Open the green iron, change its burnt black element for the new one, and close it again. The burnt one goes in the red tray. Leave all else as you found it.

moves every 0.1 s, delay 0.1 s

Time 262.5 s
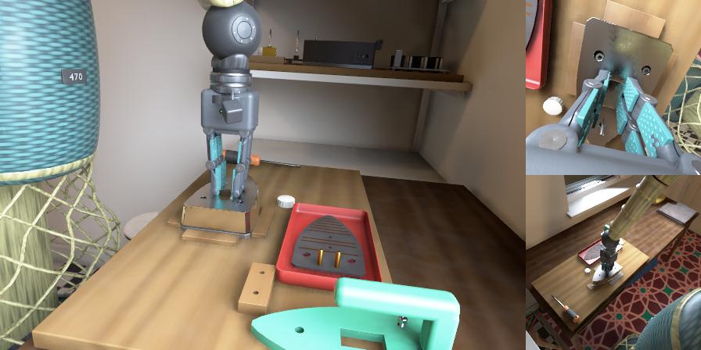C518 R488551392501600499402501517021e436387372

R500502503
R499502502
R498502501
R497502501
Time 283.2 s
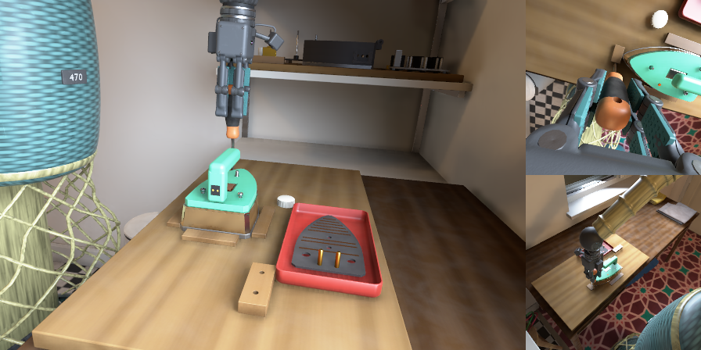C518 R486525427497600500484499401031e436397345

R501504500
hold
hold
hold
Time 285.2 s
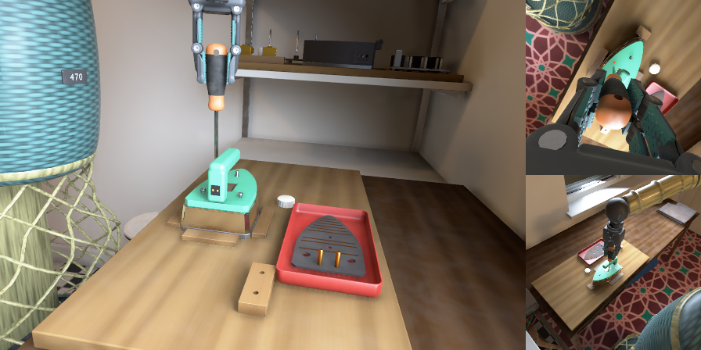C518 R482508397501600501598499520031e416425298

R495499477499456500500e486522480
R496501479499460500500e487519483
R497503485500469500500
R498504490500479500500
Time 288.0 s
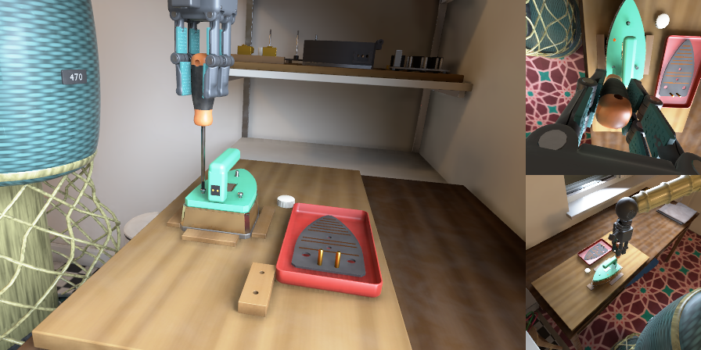C518 R479512385500600500586500449031e406426293

R500502501500553501500e498481511
R500502501500553501500e498482511
R500502501500553501500
R500502501500553501500e497479515
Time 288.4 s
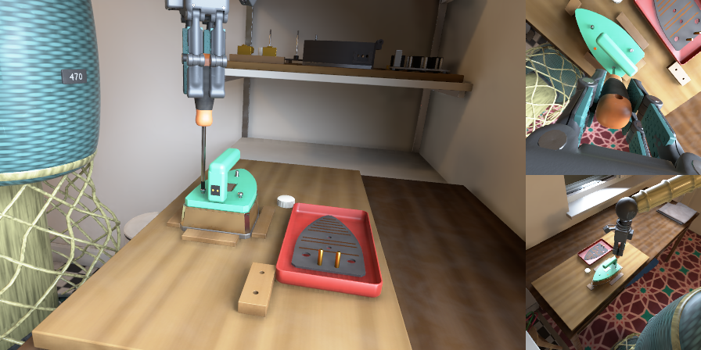C518 R479512385501600500523500403031e404418297

R500502501500554501500e497479515
R500502500500555501500e497477518
R500501500500555501500e497475520
R501501501500556501500e497474523
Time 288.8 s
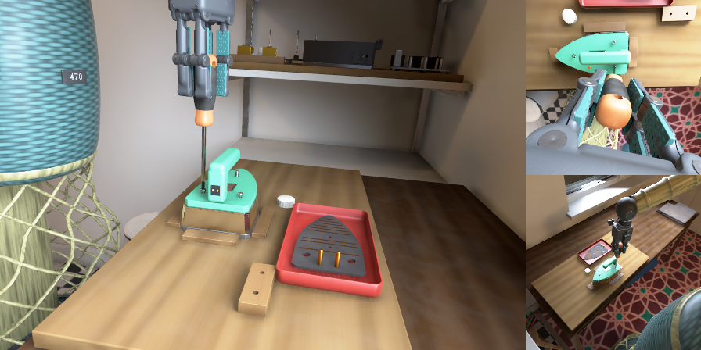C518 R479512385501600501444501417031e402408304

R501501501500557501500e497472526
R501501500500558501500e496470529
R501501500500557501500e496470532
R501501499499557501500e496470536
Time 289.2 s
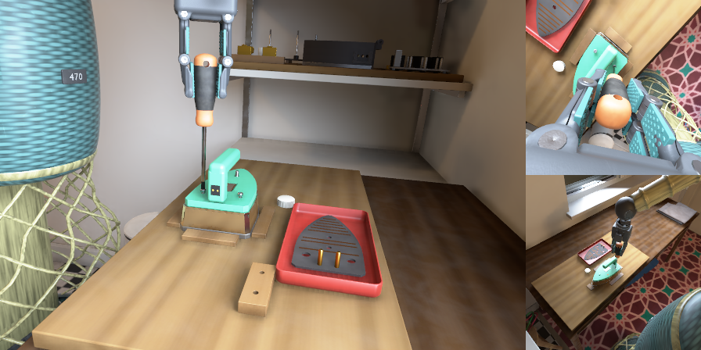C518 R480512385500600501401500489031e400396315

R500501499499558501500e497469540
R500501500499542500500
R500501500499519500500
hold
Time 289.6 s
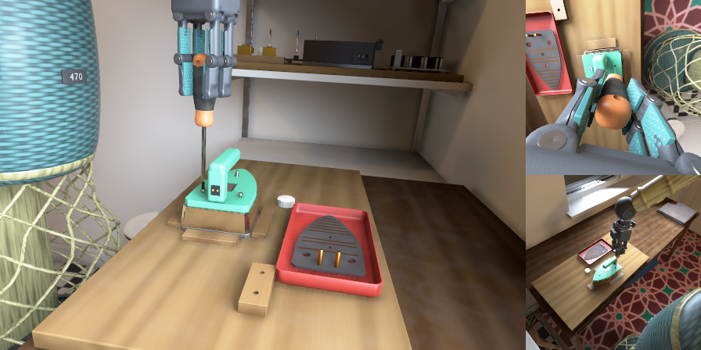C518 R480512384500600500415500553031e399384329

hold
R500500500500499500490
R500498501499499500500
R500495502499495500500
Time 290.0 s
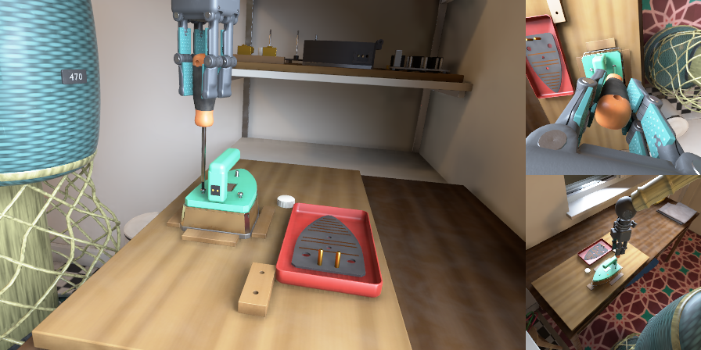C518 R480512384500600501418500557031e398383330

R500494502500476500500e500513480
R499496501500454500500e502527464
R499499499500444500500e505532461
R499500501500443500500e506532464
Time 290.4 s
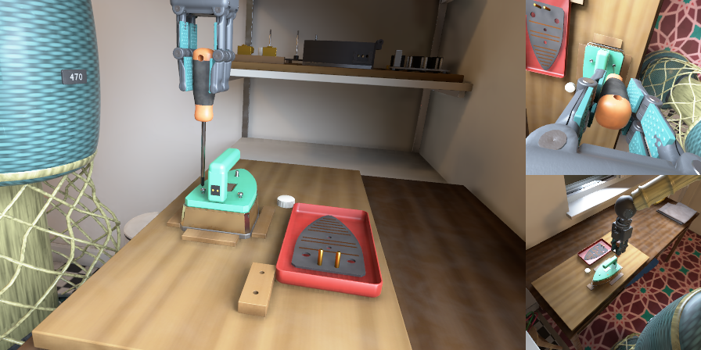C518 R479510385500600500401500513031e398388323

R499500502500443500500
R498500501500442500500e505530471
R498500500500443500500
R499501499500445500500e505529477
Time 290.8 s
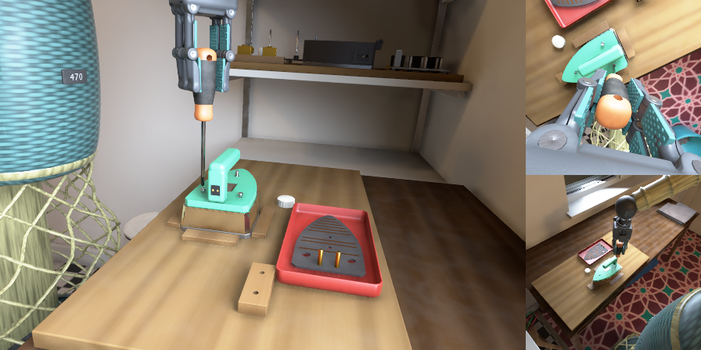C518 R479510385500600500426500433031e401401309

R499500501500445500500
R499500500500445500500e505526481
R499500499500446500500
R499501499500447501500e505523485
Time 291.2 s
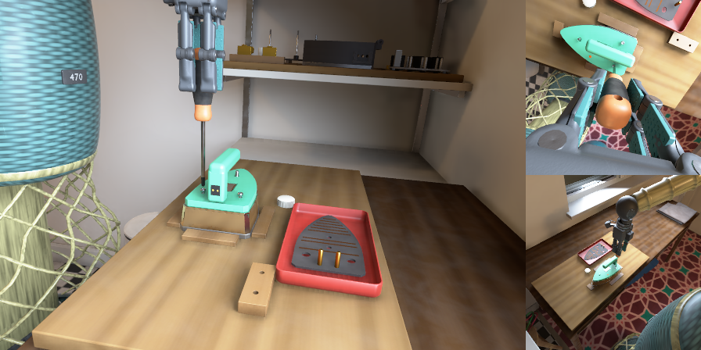C518 R478510385500600500500500400031e403413300

R500500500500448500500
R500500500500448500500e504521488
R500500499500448500500
R501500499500447500500e503519489
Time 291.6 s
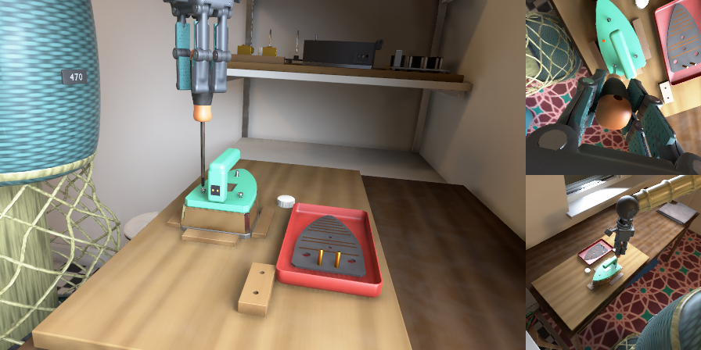C518 R478510384500600500572500430031e404422294

R501500500500448500500
R501500500500448500500e504518492
R501500500500448500500
R501500499500448500500e504517493
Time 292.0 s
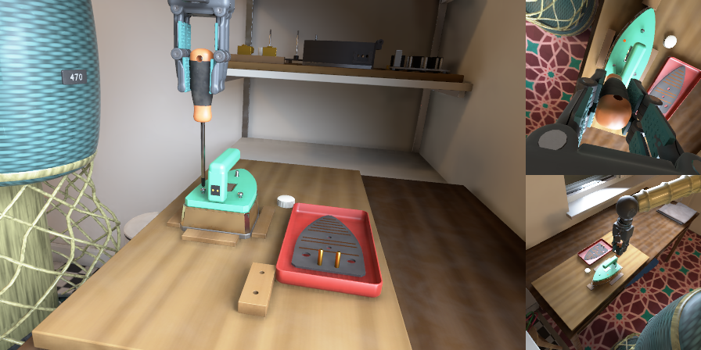C518 R479510384500600500600500502031e406430291

R502500500500448500500
R502500501500448500500e505515495
R501500501500448500500
R501500500501462500500
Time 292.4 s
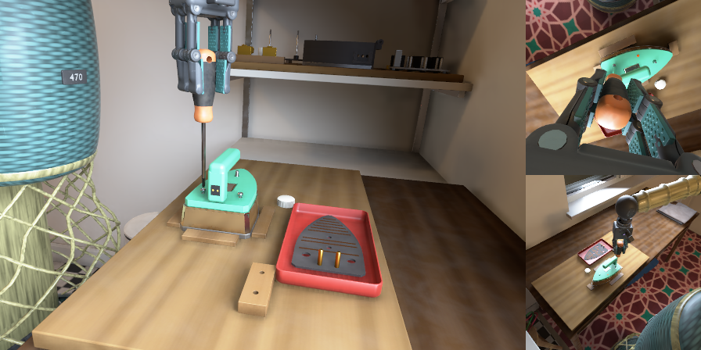C518 R479510384500600500568500573031e408437288

R500500500501482500500
hold
R500499501
hold
hold
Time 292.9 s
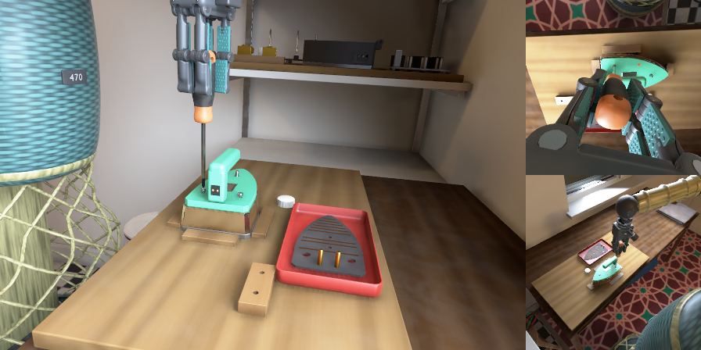C518 R479511384500600501548500588031e408439287

R500500500
R499502500
R499504500e502505499
R500505500
R500504500
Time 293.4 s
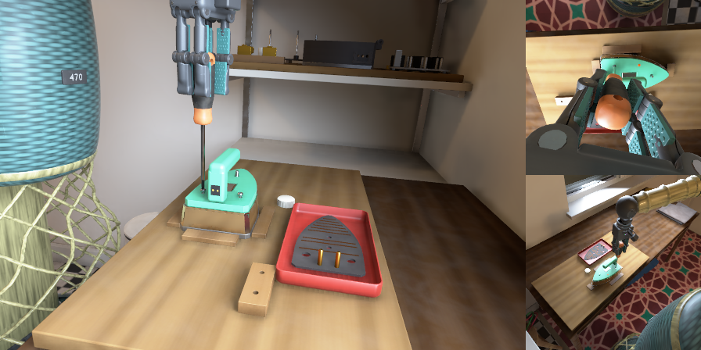C518 R479511384500600500548500588031e409440287

R500502500499500500500
hold
R500502500
R500502500499503500505
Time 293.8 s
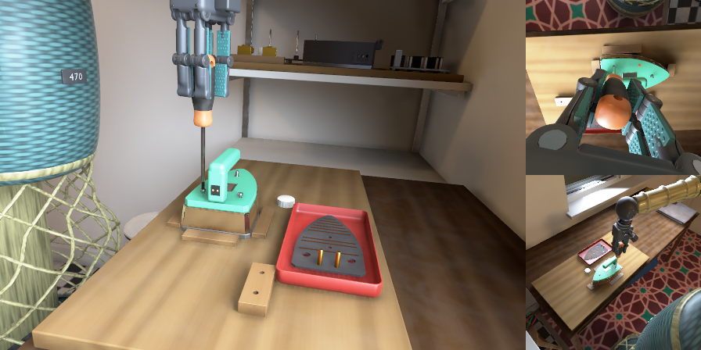C518 R479512384500600500548500588031e409440287

R499502501499522500500
R499502501499542500500e498490503
R499502501499551500500
R499502501500553500500e497487505
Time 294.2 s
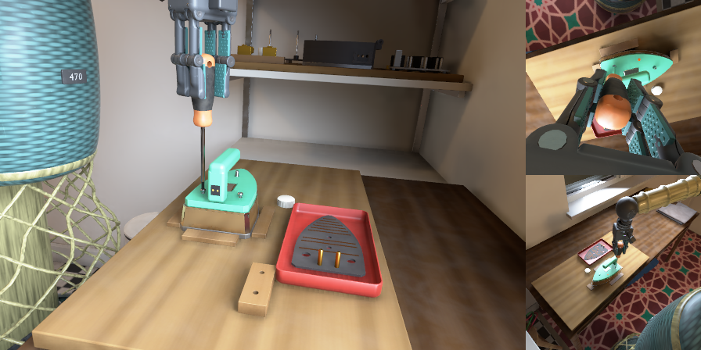C518 R479512384500600500573500568031e408438288

R499502501500553500500
R499502502500553500500e497485506
R499502502500553500500
R499502502500553500500e497484508
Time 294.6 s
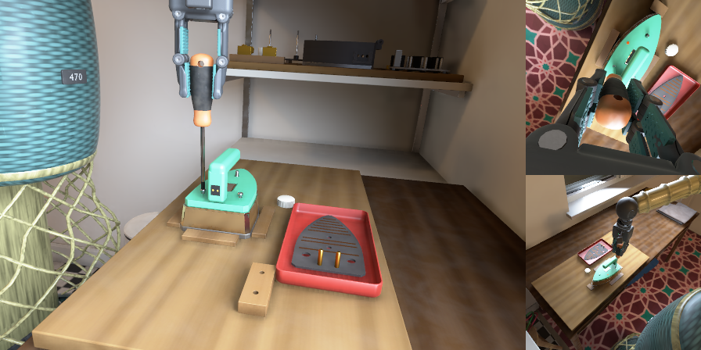C518 R479512384500600500600500496031e407431290

R499502501500553500500
R500502501500553500500e498484509
R500502501500552501500
R501502501499553501500e499481512
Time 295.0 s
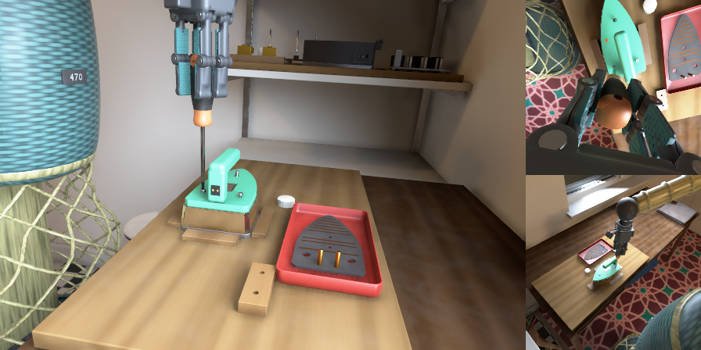C518 R478512384500600501574500432031e405424293

R500502502499553500500
R500502501499553500500e498479514
R501502501500554501500
R501502500500555501500e497477516
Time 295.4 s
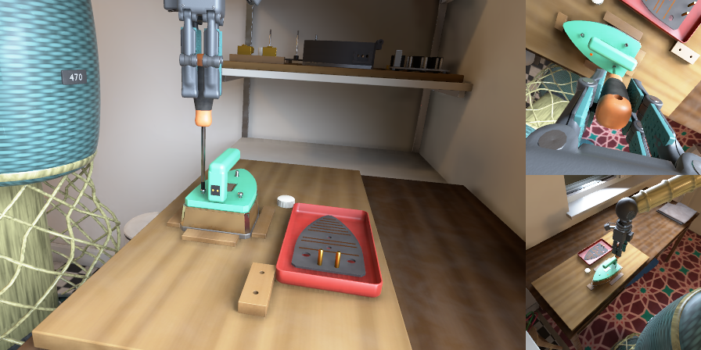C518 R479512385501600500493500400031e404415299

R501502500499555501500e497477518
R500501500499555500500
R500501500499556500500e496472523
R501501500499556501500
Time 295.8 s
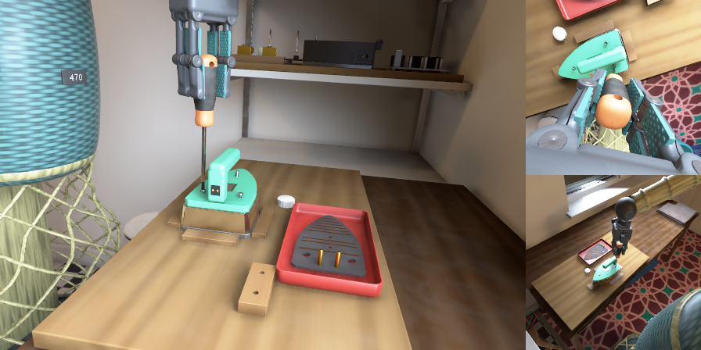C518 R479512385500600501421501438031e402405307

R501501500500556501500e497471529
R501501500499557501500e496471532
R500501499499558500500
R500501499499545500500e497475530
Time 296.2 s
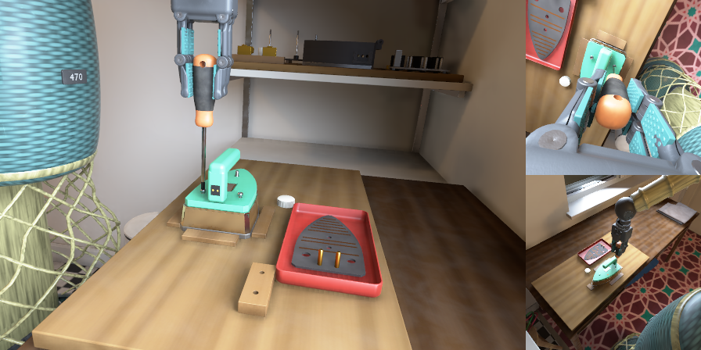C518 R480512384500600500402500519031e400393318

R500501500499521500500
hold
R500501499
hold
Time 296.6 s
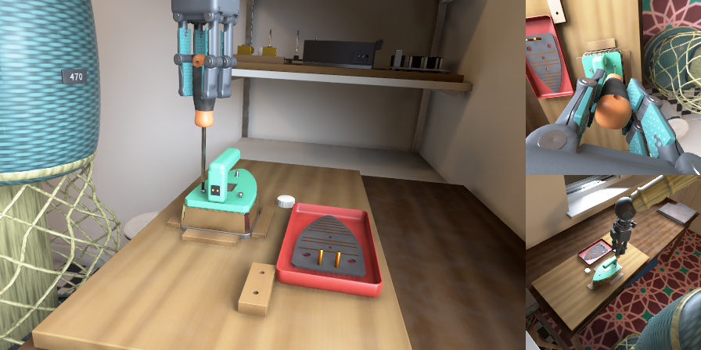C518 R480512384500600500418500557031e399386326

R500499501499500500490
R501496501
R500494501500486500500
R500495501500463500500e501519475
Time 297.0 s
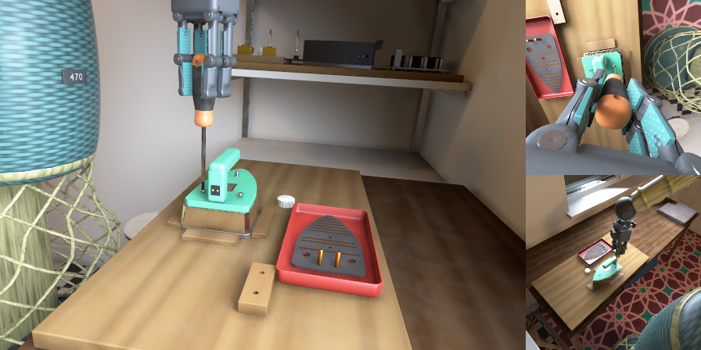C518 R480512384500600500418500557031e399386326

R499498500500448500500e505530465
R500500500500443500500
R499500501500443500500e506531470
R498500502500444500500
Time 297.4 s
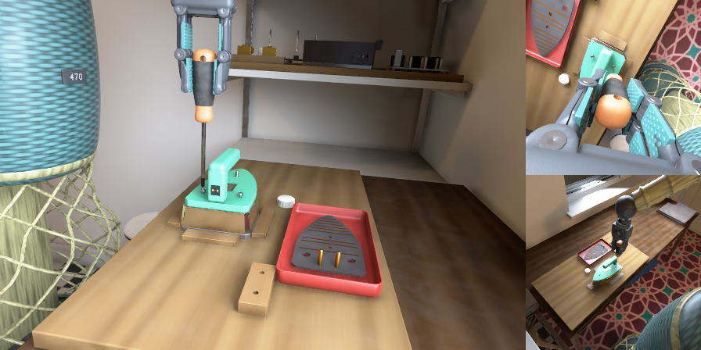C518 R480510384500600500400500491031e400396314

R499500501500445500500e506529475
R499500500500445500500
R499501500500446501500e506526481
R499500501500445501500
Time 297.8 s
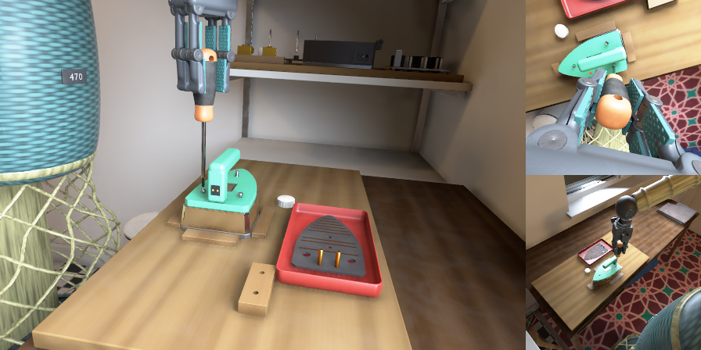C518 R479510385501600500440500420031e402408304

R499500500500445500500e504524484
R499500500500447500500
R499501499500448500500e504522487
R500500500500448500500
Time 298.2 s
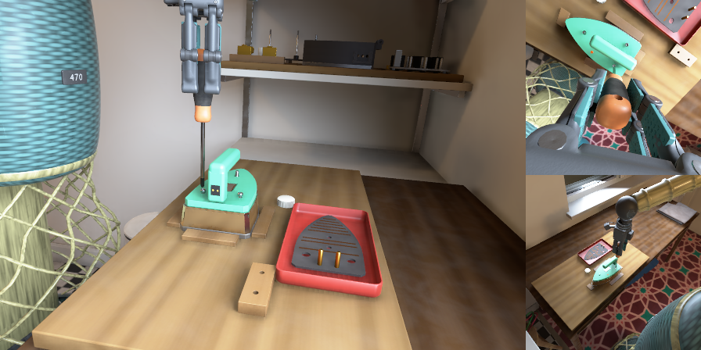C518 R478511385500600500508500400031e404418297

R500500500501448500500e504520489
R500500499500448500500
R500501499500448500500e504519491
R501500500500448500500
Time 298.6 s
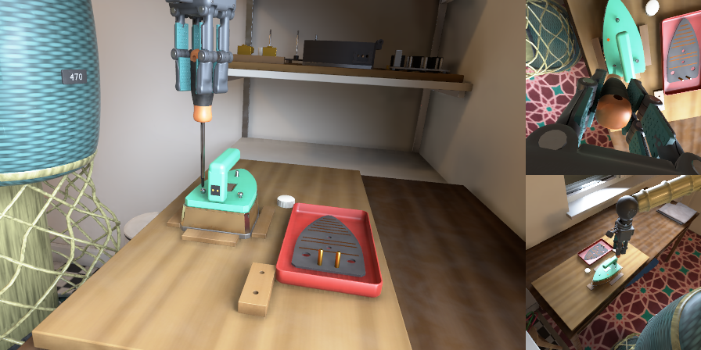C518 R478511384500600500577500436031e406426292

R501500500500447500500e505518493
R501500500500447500500
R501500500500448500500e504515494
R501499500501448500500
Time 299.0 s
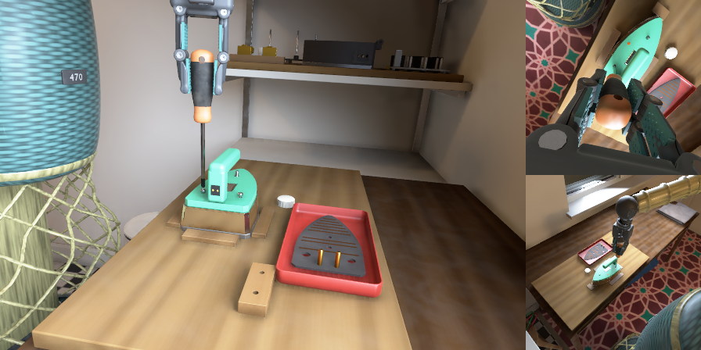C518 R479511384500600500598500521031e408434289

R501500500500448500500e503515494
R501500500500452500500
R501500500500470500500
R501499501500490500500
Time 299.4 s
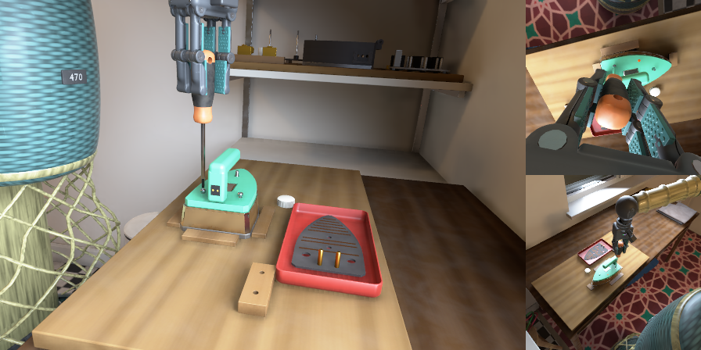C518 R479511384500600500563500578031e409440287

R500500501500498500500
hold
hold
R499500500
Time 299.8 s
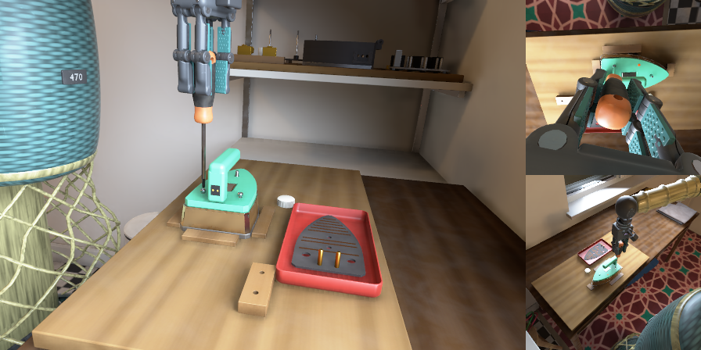C518 R479511384500600500548500588031e409440287

R499501501
R499504501
R500506500
hold
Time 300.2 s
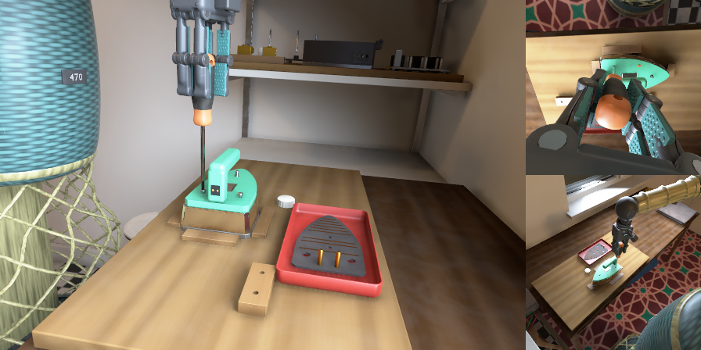C518 R479512384500600500548500588031e409441287

R500502500
hold
hold
R499502501500522500505e500499500
R499502501500544500500
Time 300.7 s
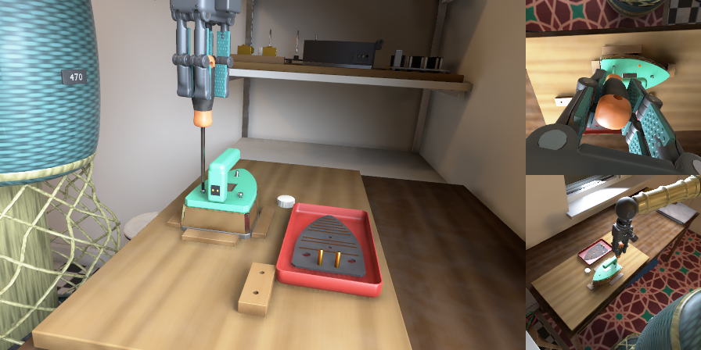C518 R479512384500600500552500586031e409441287

R499502501500552500500e497488504
R499502501500553500500
R499502501500553500500e497487506
R499502501500553500500
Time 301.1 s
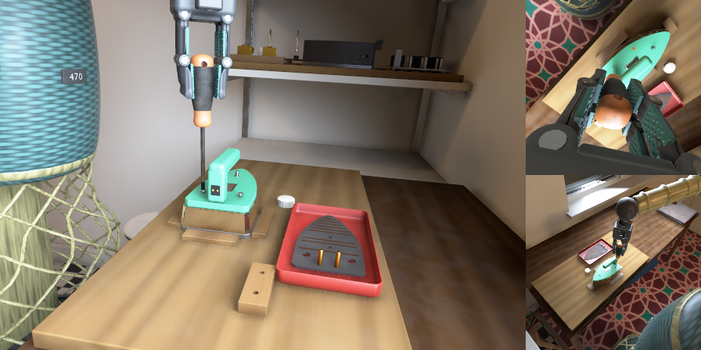C518 R479512384500600500597500525031e408436288

R500502502499553500500e498485506
R500502502499553500500
R500502501500552500500e498484508
R500502501500553500500e497485507
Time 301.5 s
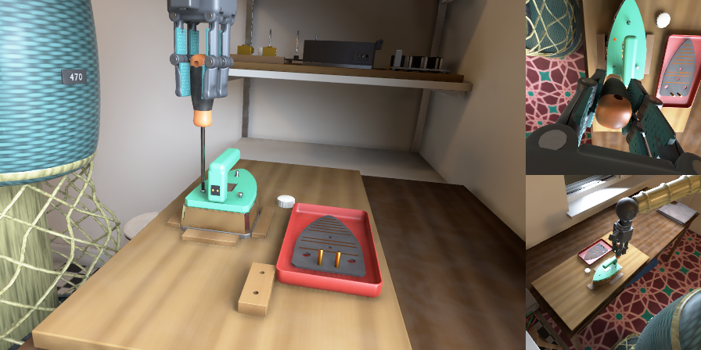C518 R479512385500600500590500457031e407429291

R500502501500553500500
R500502501499553501500e498481511
R500502501499553501500
R500502501499553501500e499480513
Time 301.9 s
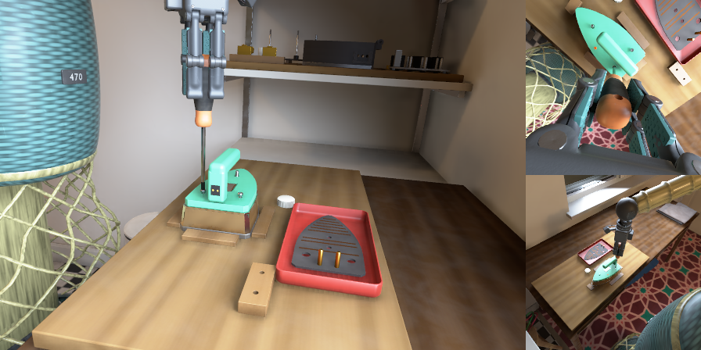C518 R479512385500600501533500405031e405422295

R500502501500553501500
R501502500500554501500e498478515
R501502500499555501500e498478516
R500502500499555501500
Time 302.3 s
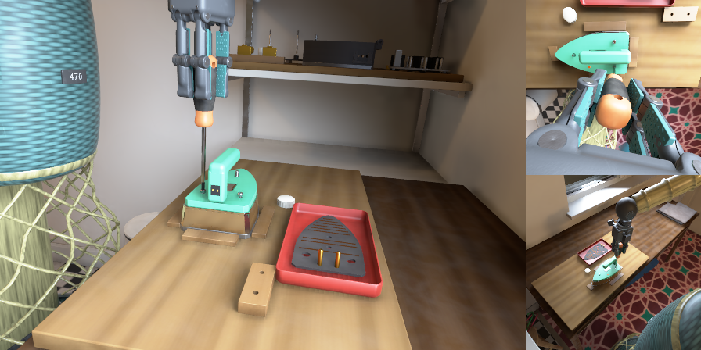C518 R479512385500600501446501416031e403413300

R500502500499555501500e496473521
R500501500499556501500e497473523
R501501500499557501500e497471527
R501501500499558501500e497469531
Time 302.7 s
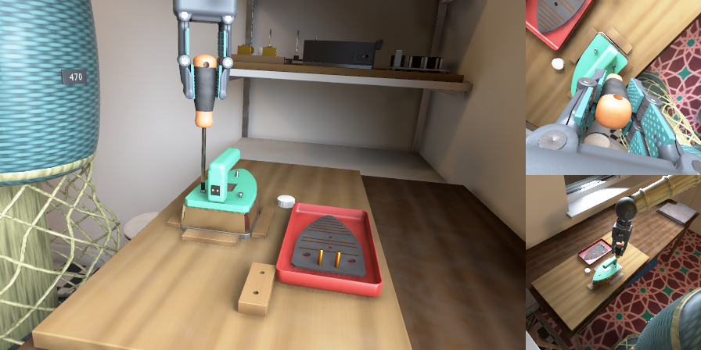C518 R479512384500600501401500485031e401402309

R500501500499558501500e496469534
R500501500499546500500
R500501499499524500500
hold
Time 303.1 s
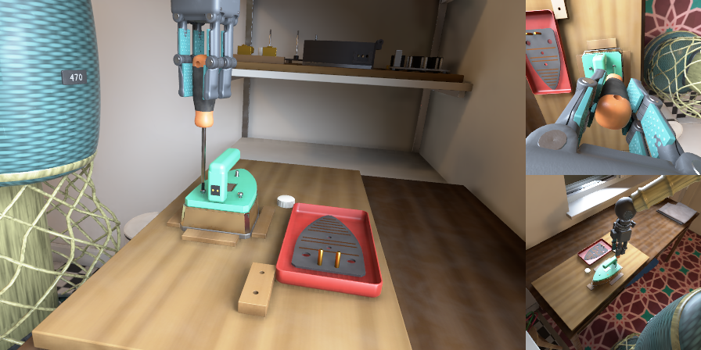C518 R480512384500600500416500555031e399390322

hold
R500501500
R500500501499500500490
R500497501e500501498
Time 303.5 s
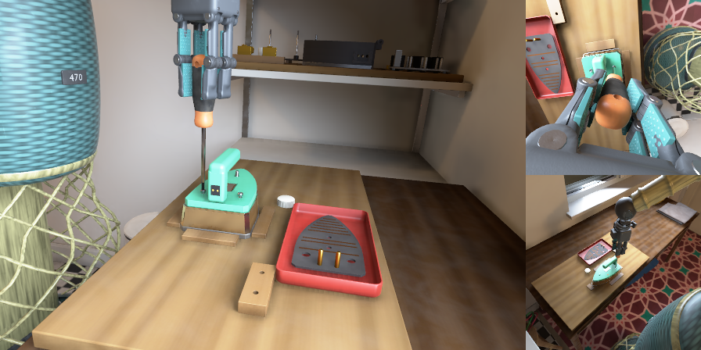C518 R480512384500600500418500557031e399389323

R500495500500488500500
R500495501501465500500e501518476
R500497501500449500500e504527469
R500499501500444500500
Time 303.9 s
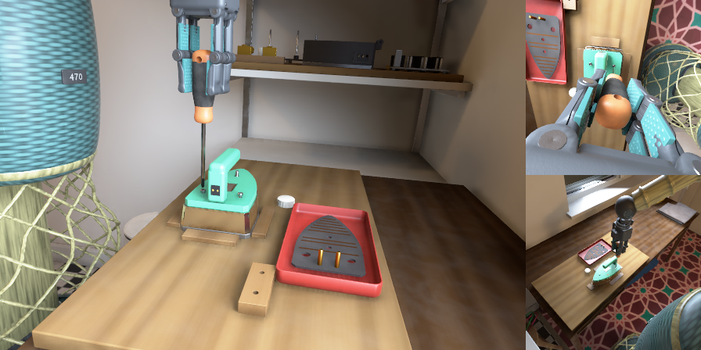C518 R479511384500600500407500536031e399392318

R499500501500443500500e505530472
R499500501500444500500
R499500500500445500500e506528477
R499500501500445500500
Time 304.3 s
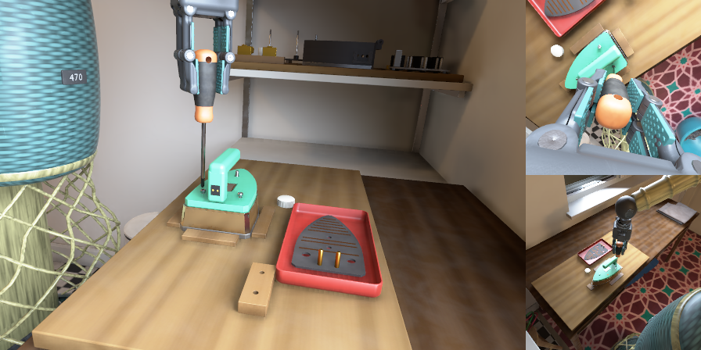C518 R479511385500600500412500453031e401405307

R499501501501446500500e505525482
R499500501500447500500e505525484
R499500500500448500500
R499500499500448500500e504520488
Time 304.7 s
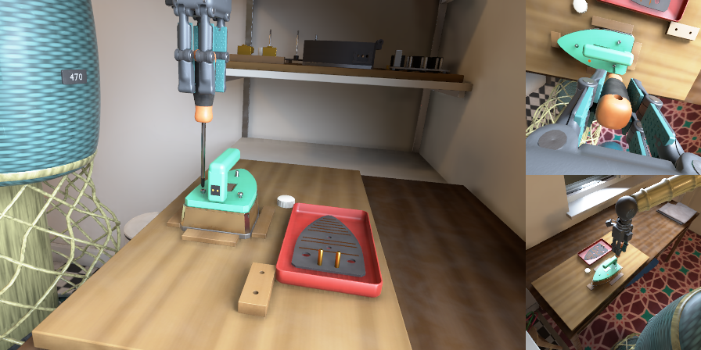C518 R479511385500600500485500401031e404416298

R499500500500448500500
R500501500500447500500e504520489
R500500500500447500500
R500500499500448500500e504519491
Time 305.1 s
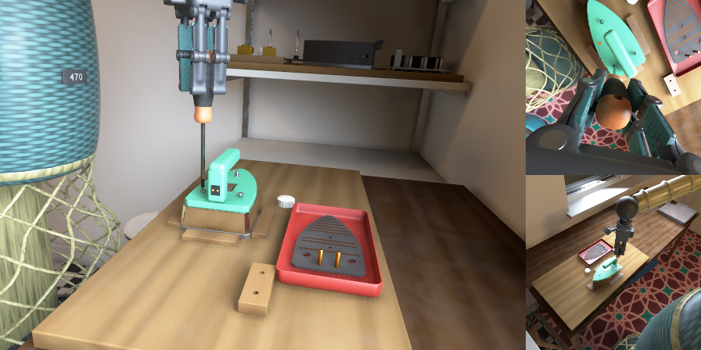C518 R479511384500600500560500420031e405424293

R500500500500448500500
R500501500500448500500e504518492
R500500500500448500500
R501500499500448500500e503516493
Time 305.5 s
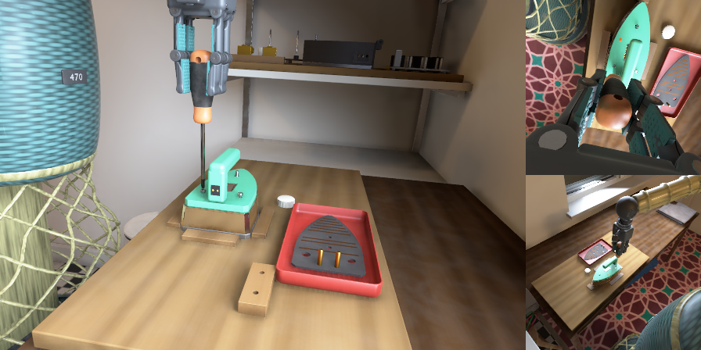C518 R479511384500600500599500486031e407432290

R501499500500447500500
R501500500500448500500e504515495
R501500500500448500500
R501500500501449500500e503515495
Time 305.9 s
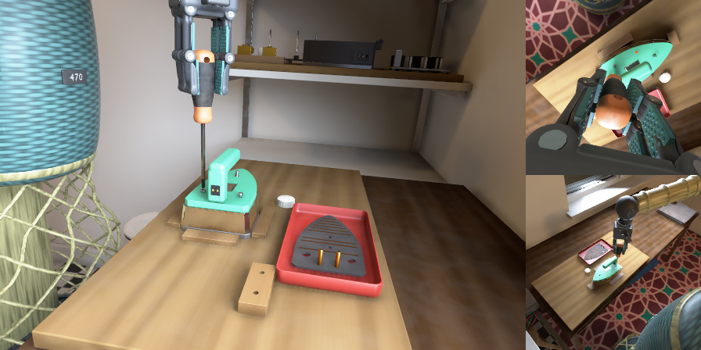C518 R479511384500600500579500561031e408438287

R501500500501466500500
R501501500500487500500
hold
R500501501
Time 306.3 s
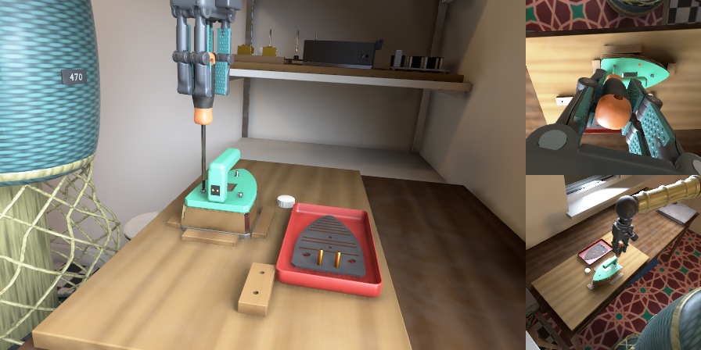C518 R479511384500600500548500588031e409442286

R500503501500500500500
R500505500
R500505500
hold
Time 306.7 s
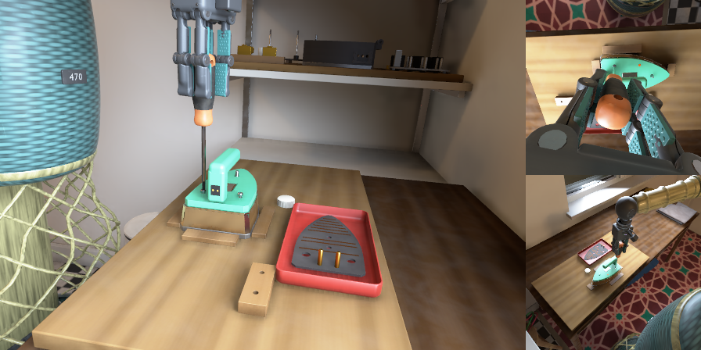C518 R479512384500600500548500588031e410443286

R500503500
hold
R500502500499501499505
R500502501499517500500e501498501
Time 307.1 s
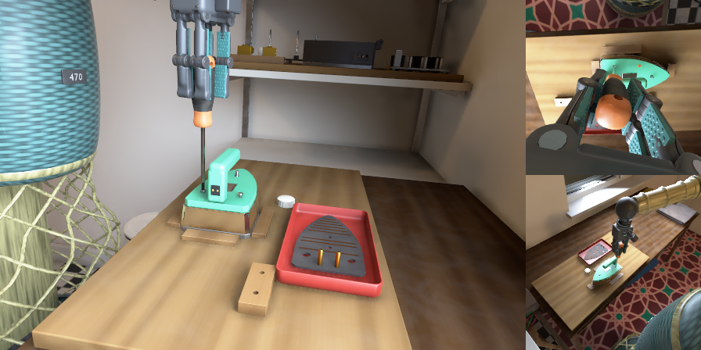C518 R479512384500600501548500588031e410443286

R499502501499537500500
R498502502500548500500e497488504
R498502501500552500500
R499502501500553500500e497488504
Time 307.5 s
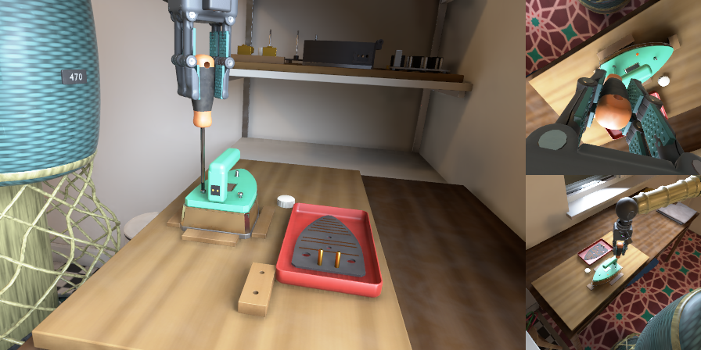C518 R479512384500600500582500558031e409440287

R500502501500553500500
R500502501500553500500e498486506
R500502501500553500500
R500502501500553500500e498485508
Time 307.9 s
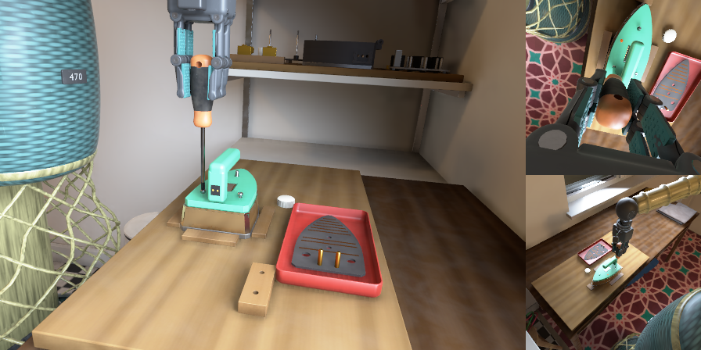C518 R479512384500600500596500472031e408433289

R500502501499553500500
R500502501499553501500e498484508
R500502500499553501500
R500502500500553501500e497482509
